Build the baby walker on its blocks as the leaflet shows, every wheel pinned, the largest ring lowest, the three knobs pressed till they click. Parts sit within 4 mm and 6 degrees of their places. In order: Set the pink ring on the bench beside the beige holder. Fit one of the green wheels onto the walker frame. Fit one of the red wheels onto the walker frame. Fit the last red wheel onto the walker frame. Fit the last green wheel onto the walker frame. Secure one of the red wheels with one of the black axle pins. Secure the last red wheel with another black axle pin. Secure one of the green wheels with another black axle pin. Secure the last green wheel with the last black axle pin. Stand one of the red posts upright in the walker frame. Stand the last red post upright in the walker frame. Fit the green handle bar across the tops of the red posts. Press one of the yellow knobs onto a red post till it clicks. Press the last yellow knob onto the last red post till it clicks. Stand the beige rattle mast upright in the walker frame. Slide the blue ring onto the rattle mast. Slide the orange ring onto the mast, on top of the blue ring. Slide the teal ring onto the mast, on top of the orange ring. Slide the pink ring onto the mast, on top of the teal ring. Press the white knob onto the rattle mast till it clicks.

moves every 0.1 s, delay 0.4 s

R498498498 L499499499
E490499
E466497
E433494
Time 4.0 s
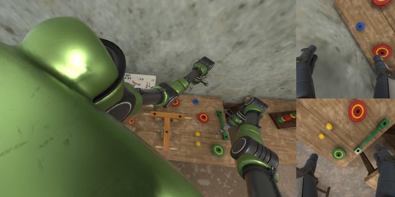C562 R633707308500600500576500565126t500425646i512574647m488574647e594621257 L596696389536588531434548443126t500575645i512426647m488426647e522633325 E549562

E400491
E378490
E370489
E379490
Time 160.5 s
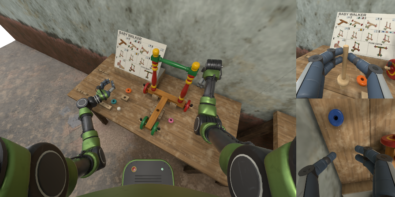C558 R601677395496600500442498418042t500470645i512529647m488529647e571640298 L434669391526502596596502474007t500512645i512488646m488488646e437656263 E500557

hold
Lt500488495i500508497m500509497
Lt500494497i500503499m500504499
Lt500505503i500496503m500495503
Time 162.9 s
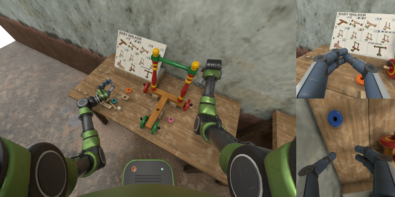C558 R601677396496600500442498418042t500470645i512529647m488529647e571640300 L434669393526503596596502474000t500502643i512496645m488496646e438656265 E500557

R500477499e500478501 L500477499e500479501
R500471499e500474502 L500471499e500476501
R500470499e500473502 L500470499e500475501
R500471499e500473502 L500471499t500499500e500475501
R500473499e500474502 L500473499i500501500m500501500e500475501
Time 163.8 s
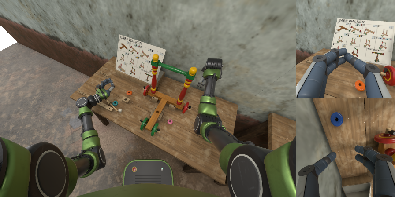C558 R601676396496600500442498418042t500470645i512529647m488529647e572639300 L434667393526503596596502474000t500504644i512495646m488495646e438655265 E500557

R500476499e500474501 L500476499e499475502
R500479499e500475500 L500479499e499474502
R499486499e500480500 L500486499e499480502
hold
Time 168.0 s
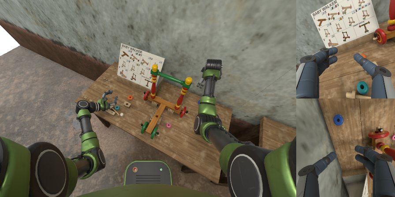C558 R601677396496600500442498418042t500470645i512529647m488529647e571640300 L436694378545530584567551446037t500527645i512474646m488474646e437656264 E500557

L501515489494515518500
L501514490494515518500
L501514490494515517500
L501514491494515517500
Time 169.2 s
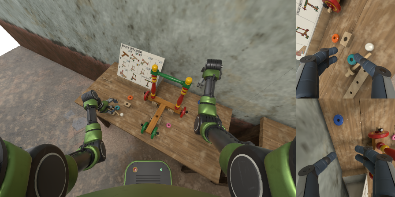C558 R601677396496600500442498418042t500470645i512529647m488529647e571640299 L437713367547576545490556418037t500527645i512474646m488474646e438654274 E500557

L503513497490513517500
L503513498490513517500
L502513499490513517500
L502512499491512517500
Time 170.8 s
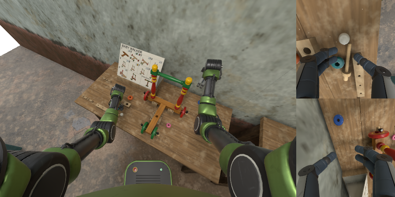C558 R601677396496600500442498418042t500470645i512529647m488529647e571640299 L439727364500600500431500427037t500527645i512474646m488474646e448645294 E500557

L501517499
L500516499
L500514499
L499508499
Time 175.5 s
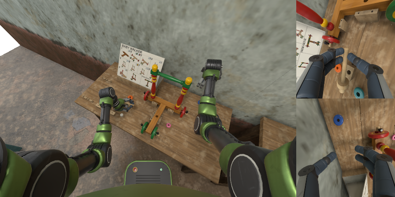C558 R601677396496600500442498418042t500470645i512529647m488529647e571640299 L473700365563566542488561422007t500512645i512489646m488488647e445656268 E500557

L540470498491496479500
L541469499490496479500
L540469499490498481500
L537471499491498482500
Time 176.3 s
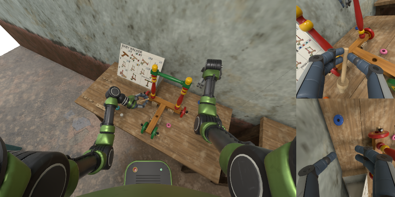C558 R601677396496600500442498418042t500470645i512529647m488529647e571640299 L501679363582538542527540412007t500512645i512489646m488488647e448656269 E500557

hold
hold
hold
hold
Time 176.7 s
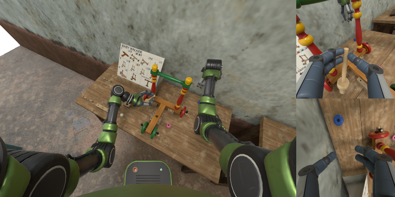C558 R601677396496600500442498418042t500470645i512529647m488529647e571640299 L509673363586531541532530410007t500512645i512489646m488489646e448655270 E500557

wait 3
R499501499 L499501499
R499506499e500506501 L499506499e500506503
R499514498e500514501 L499514499e500514503
R500522498e500521501 L499523499e500521503
R500528499e500524500 L499529499e500524502
R500528499e500524501 L500528499e500524502
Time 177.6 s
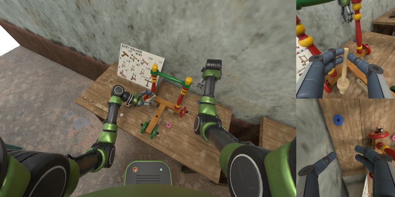C558 R601678396496600500442498418042t500470645i512529647m488529647e571640299 L509673363586530541532530410007t500512645i512489646m488489646e448656270 E500557

R499525499e500524501 L500525499e500524502
R499524499e500524501 L500524499e500524503
R499523499e500524502 L499524499e500524503
R500524499e500524501 L499524499e500524503
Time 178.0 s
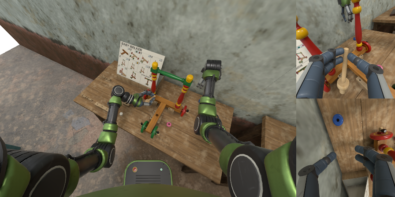C558 R601679396496600500442498418042t500470645i512529647m488529647e571641299 L509675363586530541532530410007t500512645i512489646m488489646e448656270 E500557

R500523499e500523502 L499523499e500524502
R500523499e500523501 L499523499e500524502
R499521499e500523502 L500522499e500524502
R499518499e500523502 L500518499e500524503
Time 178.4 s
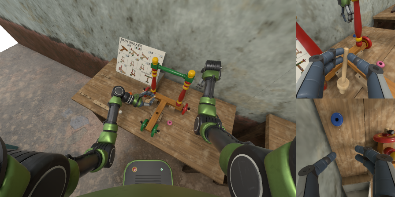C558 R601679396496600500442498418042t500470645i512529647m488529647e571641299 L509675363586530541532530410007t500512645i512489646m488489646e448656270 E500557

R499511499e500517503 L500511499e500518503
hold
hold
hold
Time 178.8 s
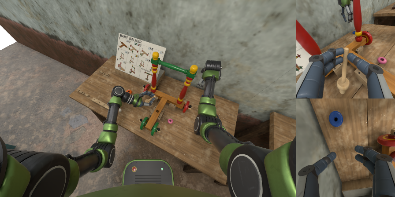C558 R601679396496600500442498418042t500470645i512529647m488529647e571641299 L509675363586530541532530410007t500512645i512489646m488489646e448656270 E500557

hold
R501501498t500499501i500501500m500501500 L499500498
R505505497500501500500t500491501i500509500m500509500 L501496495499501497500
R512511495501502500500t500488500i500512500m500512500 L503491490498501493500
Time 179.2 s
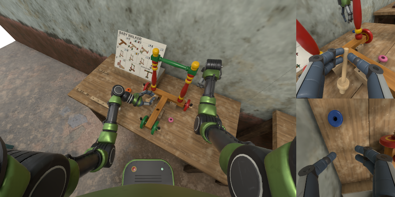C558 R601677396496600500442498418042t500470645i512529647m488529647e571640300 L509673363586530541532530410007t500512645i512489646m488489646e448655270 E500557

R520518491501504500500 L506483486497501488500
R526524488501505500500 L507478483497501485500
R531529486500505500500 L508474482496502482500
R534532487499505499500 L508474481496502481500
R532532491498505499500 L508480481496502482500
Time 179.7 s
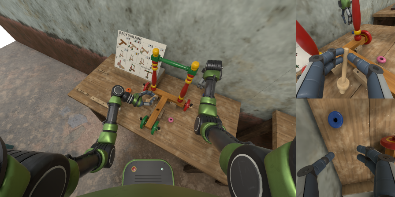C558 R604680395496600501441498419060t500461646i512538647m488538647e573641298 L510671361588527540533527409007t500512645i512489646m488489646e448656268 E500557

R528529495498504498500 L509487481496501484500
R520523498498503498500 L509496482497501485500
R513518499 L508503483497501487500
R506510499 L505508488497501489500
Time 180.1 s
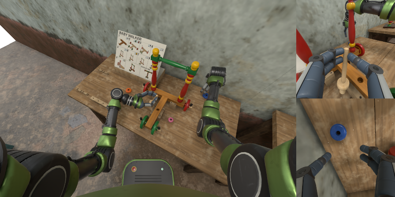C558 R615691391496600500436498423066t500458645i512541647m488541647e576641296 L513662355592509537536515408007t500512645i512489646m488489646e448657264 E500557

L503509492497500491500
L501507496t500489496
R499499499
hold
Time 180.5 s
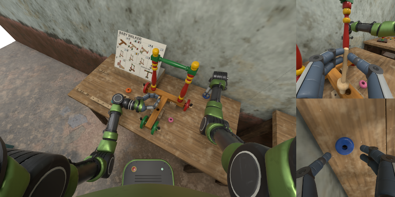C558 R622699390498600498434497425066t500458645i512541647m488541647e579639298 L516661349593495536536505407007t500512645i512489646m488489646e448658260 E500557

hold
R499508499 L499500499501500499500
R498517500 L499501499502500498500
R498522499 L499504499
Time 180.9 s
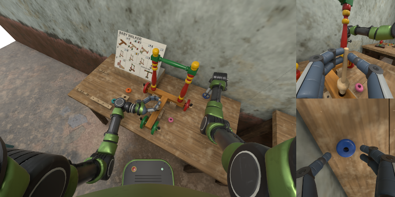C558 R622700390498600498434497425066t500458645i512541647m488541647e579639298 L517663348593490536537501407007t500512645i512489646m488489646e448658259 E500557

R499519500 L499507499
R499512499 L499511499
R499505499 L499514499
L499515499
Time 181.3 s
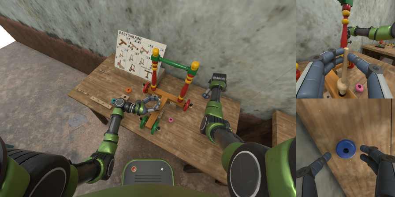C558 R622704390498600498434497425066t500458645i512541647m488541647e579639299 L517663348592488536537501407007t500512645i512489646m488489646e448658259 E500557

L499512499
L499508499
L499504499
hold
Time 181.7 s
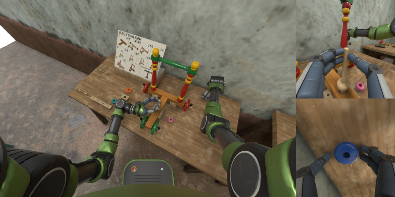C558 R622708390498600498434497425066t500458645i512541647m488541647e579639299 L517667348592487536537502407007t500512645i512489646m488489646e448657260 E500557

hold
R500500499500501500500t500504500i500496500m500496500 L499500498t500492497i500507498m500508497
R500502499t500505500i500495500m500495500 Lt500497499i500502499m500503499
Rt500505500i500495500 Lt500501500i500499500m500499500
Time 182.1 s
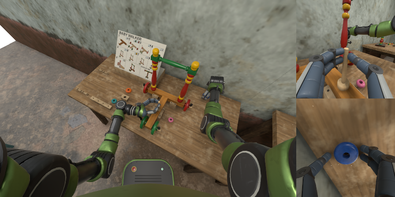C558 R622708390498600498434497425066t500458645i512541647m488541647e579639299 L517670348592487536537502407007t500512645i512489646m488489646e448657261 E500557

Rt500505500i500495500m500495500 L498500499t500502500i500498500m500498500
R499501497499500500500t500505500i500495500m500495500 L492501497498500500500t500503500i500497500m500497500
Rt500505500i500495500m500495500 L486502495496498501500t500504500i500496500m500496500
Rt500505500i500495500m500495500 L480502496492495503500t500505500i500495500m500495500
R498500498t500501500i500495500m500494500 L477501499489492506500
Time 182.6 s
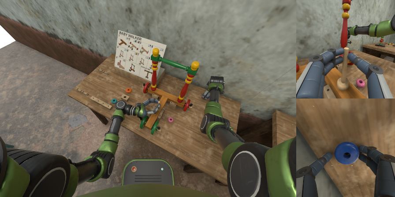C558 R622708391498600499433498426059t500460645i512536647m488537647e579639299 L517671348592487536537502407010t500514645i512487646m488487647e448657261 E500557

R498494497t500504499i500498499m500497499 L475502504486490507500i500497500
R496486496500499501500t500509499i500495499m500495499 L474503509484489508500t500501500
R492478492502498500500t500515497i500492498m500492498 L475504514483489508500m500499500
R486473487503497500500i500490498m500490498 L476503517482488508500
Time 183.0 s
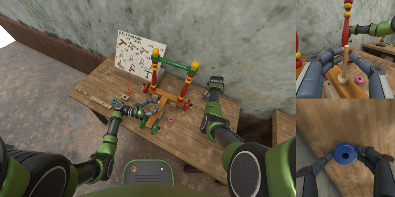C558 R622708391499600498433498426053t500462645i512532647m488532647e579639299 L512671347591492540540497408019t500518645i512483646m488483647e447658255 E500557

R475469478503495501500t500514497i500489497m500489497 L477503518482488508500
R467466471503494501500 L478503519483488508500
R459466465504493501500i500489498 L479503521483488508500
R456467462504493501500m500488498 L479503522483488508500
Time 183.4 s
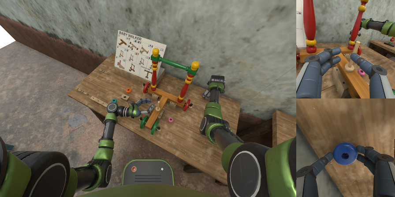C558 R620703389498600499434498425050t500464645i512531647m488532647e577642294 L503673351585510551552484416022t500520645i512481646m488481647e446659251 E500557

R454468461503492501500 L480503523483488508500
R454469461502492501500 L480504523483488509500
R453470461502492501500 L481504524483488509500
R452471461501492501500 L481504523482488509500
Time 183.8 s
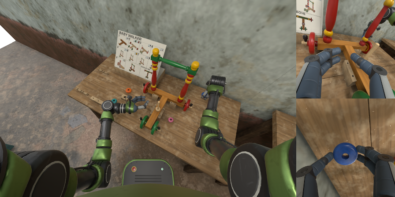C558 R609692379498600504440502420050t500465645i512531646m488532646e569651280 L495675359575531559566473430022t500520645i512481646m488481647e446658253 E500557

R451471461501492501500 L481504524483488508500
R451471462500492501500 L481505524483487508500
R450471464500492501500 L481505525483487508500
R450472466499491501500 L481506525483488509500
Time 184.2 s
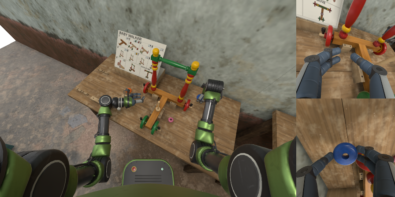C558 R592681365496600507447505415050t500465645i512531647m488532647e563656266 L488677368562551560578467447022t500520645i512481646m488481647e445658258 E500557

R448472469499491500500 L482506525483488509500
R446473473498491500500 L482507525483488509500
R446475480498492500500 L482508525483488509500
R446478489497492500500 L482508526483488509500
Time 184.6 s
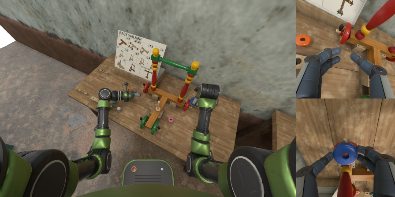C558 R575671352495600508456505410050t500465645i512531647m488532647e558658256 L481680377547569555588466468022t500520645i512481646m488481647e445656267 E500557

R443482498497492499500 L482508526482488509500
R439486506497492499500 L482509526483488509500
R437490511497491499500 L482510526483488509500
R438494513496491499500 L483512525483488509500
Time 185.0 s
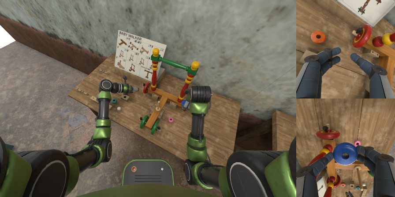C558 R556662344495600506466504406050t500465645i512531647m488532647e556658255 L474683386531584544595471488022t500520645i512481646m488481647e445652280 E500557

R446499512496492498500 L484515525483488509500
R456503510497494498500 L485519523483488509500
R471507507498496499500 L488521518484489508500
R483509504499497500500 L492522513486490508500
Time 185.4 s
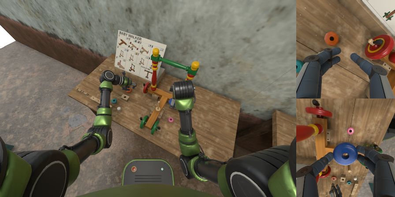C558 R535657346497600502476501403050t500465645i512531647m488532647e550656265 L467687395516595528598481507022t500520645i512481646m488481647e444645294 E500557

R493507501 L496519507489492506500
R497503499500499500500 L498514503492494505500
L499508500
hold
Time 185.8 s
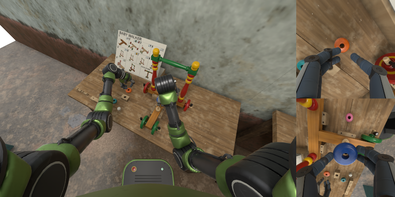C558 R520658349500600498483498401050t500465645i512531647m488532647e546655270 L462695402504600508597495524022t500520645i512481646m488481647e445634308 E500557

hold
R501499499
hold
hold
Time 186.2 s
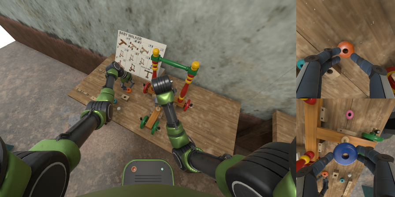C558 R519660349500600497484497401050t500465645i512531647m488532647e545655270 L460700404498600499595502531022t500520645i512481646m488481647e446629313 E500557

hold
L501498499
R501500499 L502498499
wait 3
R500500498 L500502499t500505500i500496500m500496500
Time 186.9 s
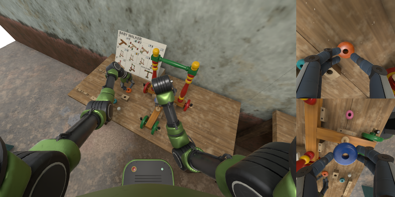C558 R519660349500600497484497401050t500465645i512531647m488532647e546655270 L461700404498600499595502531022t500520645i512481646m488481647e446629313 E500557

R500502497 L500506499500499500500t500513500i500487500m500487500
R500504497 L500509498t500518500i500482500m500482500
R501507498 L500509498500499501500
R501511499 L500509498
R501515499 L500508499
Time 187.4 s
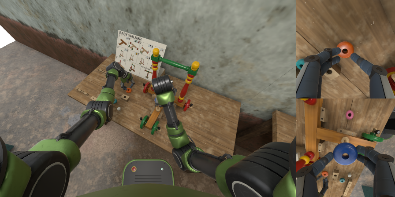C558 R519660349500600497484497401050t500465645i512531647m488532647e546655269 L461700404498600499595502531027t500523646i512479646m488479647e446629314 E500557

R500520499 L500508498
R500525499 L500507499
R500531499 L500507498
R500535499 L500506499
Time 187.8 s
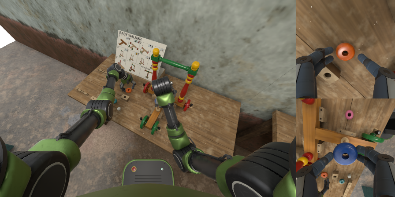C558 R519663349500600497484497401050t500465645i512531647m488532647e547656267 L461704404497600499595503532058t500538646i512463646m488463647e446628314 E500557

R500535499
R500530499
R500522499
R500515499
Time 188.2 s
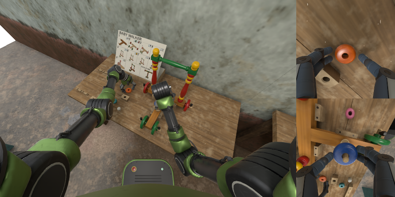C558 R519673349500600497484497401050t500465645i512531647m488532647e549657263 L461707404497600499595503532059t500539645i512463646m488463647e446627315 E500557

R500509499
R501505499
hold
hold
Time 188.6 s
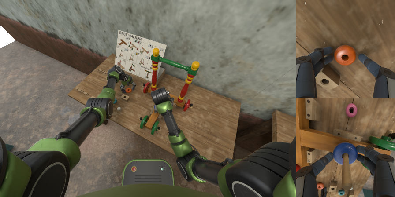C558 R519683349500600497484497401050t500465645i512531647m488532647e551657259 L460708404497600499595503532059t500539645i512463646m488463647e446627316 E500557

hold
R500499499t500510498i500491498m500491498 L501501498t500496500i500504500m500504500
R500498499t500503500i500497500m500497500 L501502498t500495500i500505500m500505500
Rt500499500i500501500m500501500 L501502498500501500500t500495500m500505500
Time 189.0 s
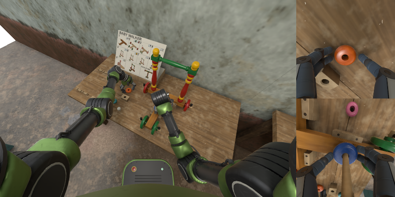C558 R519685349500600497484497401050t500465645i512531647m488532647e551658259 L460708404497600499595503532059t500539645i512463646m488463647e446627316 E500557

R500498499t500498500i500502500m500502500 Lt500495500i500505500m500505500
R500493500t500497500i500503500m500503500 Lt500495500i500505500m500505500
R501487499501500499500t500496500i500504500m500504500 L499502497500500500500t500495500i500505500m500505500
R505485497i500506500m500506500 Lt500495500i500505500m500505500
R509487494502500500500t500499500 L499500497t500499500i500501500m500501500
